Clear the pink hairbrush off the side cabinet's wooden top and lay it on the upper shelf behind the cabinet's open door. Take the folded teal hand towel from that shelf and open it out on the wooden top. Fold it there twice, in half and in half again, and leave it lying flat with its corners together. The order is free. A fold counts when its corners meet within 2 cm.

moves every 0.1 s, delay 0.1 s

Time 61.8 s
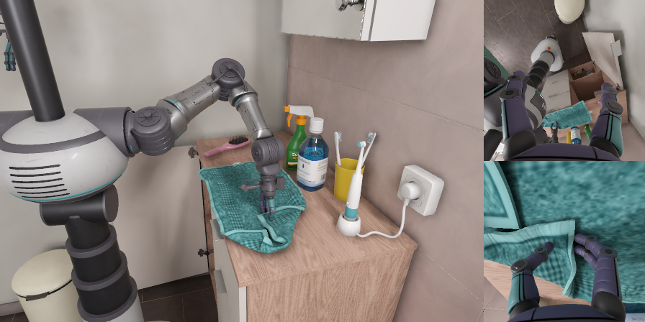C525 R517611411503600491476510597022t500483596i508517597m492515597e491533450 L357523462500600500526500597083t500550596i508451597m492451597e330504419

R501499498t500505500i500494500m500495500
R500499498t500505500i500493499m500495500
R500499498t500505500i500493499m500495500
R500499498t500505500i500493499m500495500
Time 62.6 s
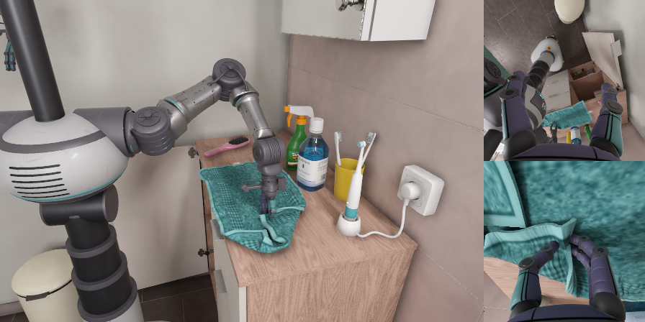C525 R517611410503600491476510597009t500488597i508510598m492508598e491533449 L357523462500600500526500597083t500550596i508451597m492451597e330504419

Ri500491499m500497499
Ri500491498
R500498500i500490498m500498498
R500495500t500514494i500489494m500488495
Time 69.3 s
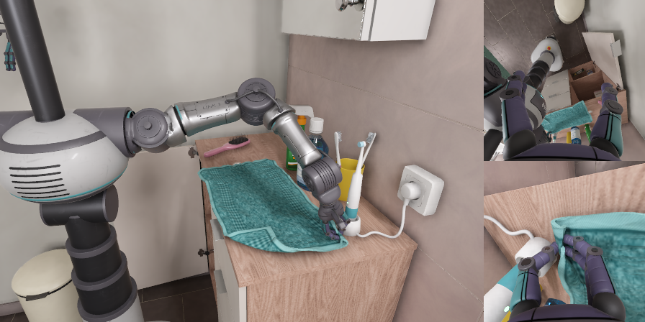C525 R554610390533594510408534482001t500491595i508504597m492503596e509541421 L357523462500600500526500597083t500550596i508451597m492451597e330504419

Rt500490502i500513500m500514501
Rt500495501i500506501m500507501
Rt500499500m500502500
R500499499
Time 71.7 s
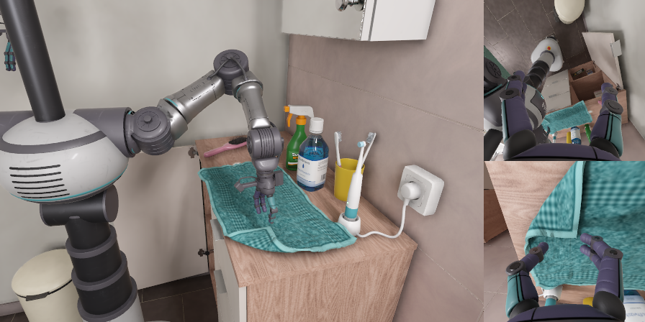C525 R512599394504600493466508594036t500476596i508523597m492523597e495527442 L357523462500600500526500597083t500550596i508451597m492451597e330504419

R496502500500505500500
hold
hold
R501505500499500500500
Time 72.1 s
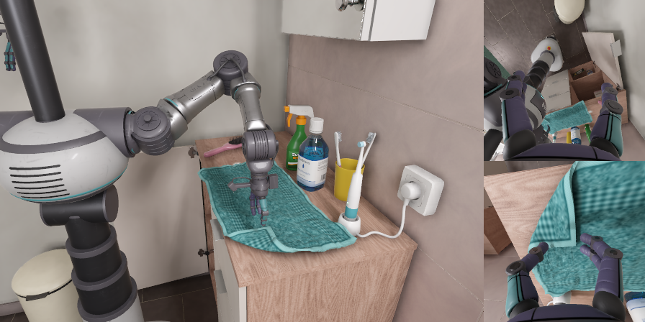C525 R510600394503600491476509597036t500476596i508523597m492523597e494528443 L357523462500600500526500597083t500550596i508451597m492451597e330504419

R502511500498500500500
R503518500
R502521500499500500500
R501519500
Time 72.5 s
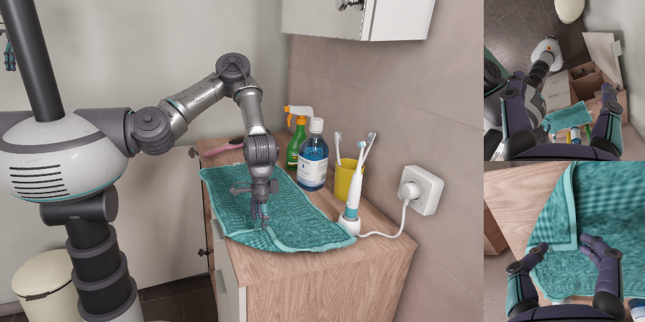C525 R511605394503599490476511597036t500476596i508523597m492523597e496530442 L357523462500600500526500597083t500550596i508451597m492451597e330504419

R500514500t500502500i500498500m500498500
R500508500t500505500i500495500m500495500
R500504499i500495500
R501501498t500505500i500494500m500495500
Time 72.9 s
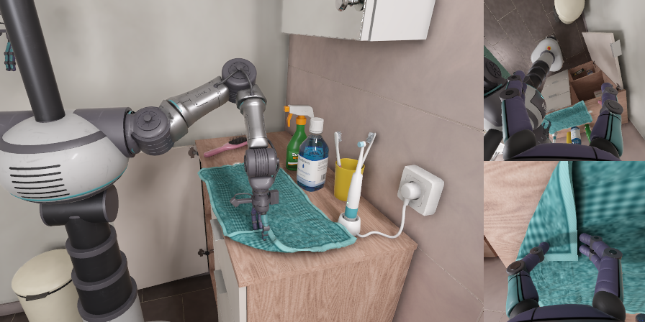C525 R511611394502599489476511597031t500478596i508521597m492521597e499532440 L357523462500600500526500597083t500550596i508451597m492451597e330504419

R501500498t500505500i500494500m500495500
R501500498t500505500i500494500m500495500
R500500498t500505500i500494499m500495500
R500500498t500505500i500493499m500495500
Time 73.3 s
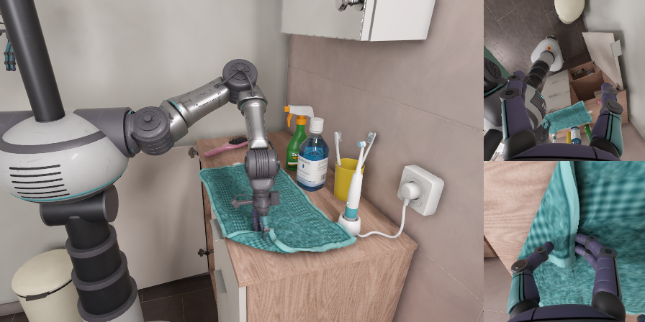C525 R511611394503599489476511597023t500483596i508517597m492516597e499533439 L357523462500600500526500597083t500550596i508451597m492451597e330504419

R500500498t500505500m500495500
R501499498t500506500i500494500m500495500
R501499498t500506500i500494500m500494500
R500500498t500507499i500493499m500494499
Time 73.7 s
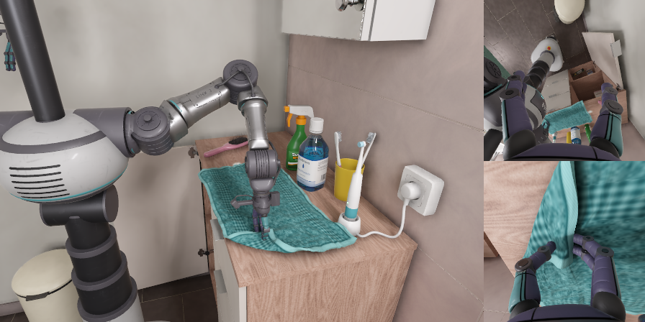C525 R511611393502599489476511597016t500486597i508514597m492512597e499533439 L357523462500600500526500597083t500550596i508451597m492451597e330504419

R500500498i500492499m500493499
R501499498t500502499i500491499m500492499
R501499498
Ri500490498m500492499
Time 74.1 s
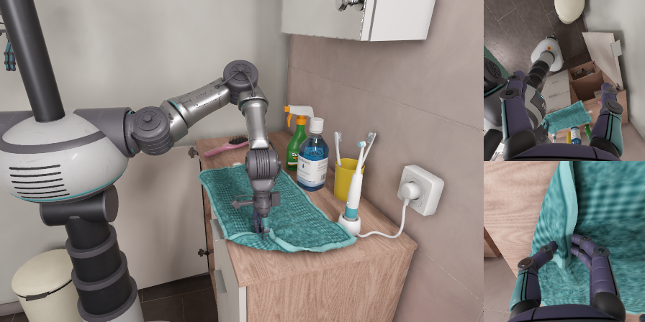C525 R511611392502599489476511597012t500487597i508511599m492510598e500533439 L357523462500600500526500597083t500550596i508451597m492451597e330504419

R500500499i500490498m500491499
Ri500490498
R500499499i500490498m500491498
R500497500t500512496i500489495m500489495
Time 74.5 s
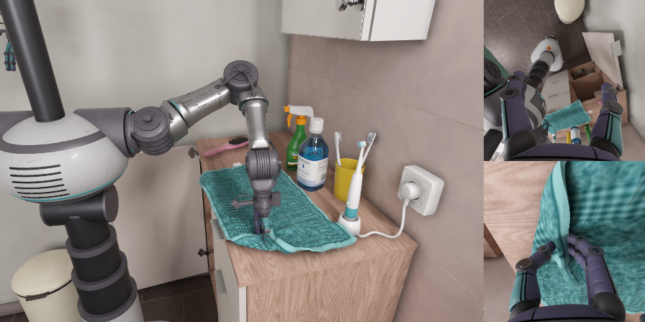C525 R511610392503599489476511597010t500485597i508507599m492506599e500533438 L357523462500600500526500597083t500550596i508451597m492451597e330504419

R500493500t500526486i500479487m500479487e497493501
R500487500t500535473i500471477m500471477
R500483499t500535470i500469475m500470475
R500484499t500533472
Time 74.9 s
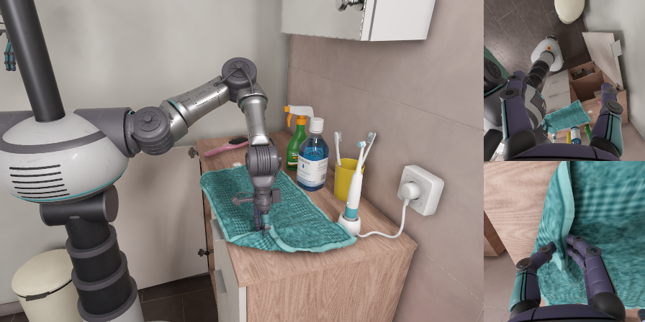C525 R512606392503599489476511597004t500489596i508504598m492504598e498530440 L357523462500600500526500597083t500550596i508451597m492451597e330504419

R500489500
R500494500t500531474
hold
hold
